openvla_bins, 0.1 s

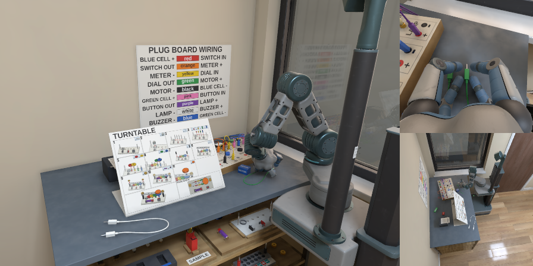R 330 157 1341, 46 43 78, 26 77 -58, 29, tips 0 -25 157, 25 0 157, 0 23 157, -23 0 157. Base. Camera 610, 2 -94 -33

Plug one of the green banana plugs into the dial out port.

128 128 128 128 128 128 48 128 128 128 128 128 128 128 128 128 128 128 129 128 128 128
